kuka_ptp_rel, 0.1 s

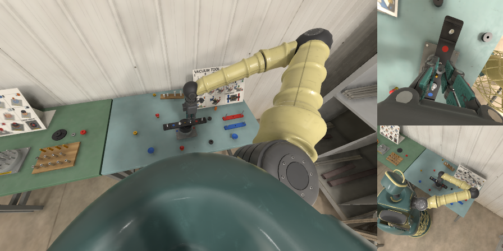R joints 111 68 46 132 79 67 -6, 517 -318 142, 0 0 -100, -94 35 0, 17. Torso joints 825. Base. Head -33 57. Camera 110 -39 801, 46 -30 -84, -54 -84 0

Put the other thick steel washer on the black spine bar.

PTP_REL {A1 -0.10, A2 -0.01, A3 -0.06, A4 -0.06, A5 -0.11, A6 -0.10, A7 -0.01}
GRIP(0.0)
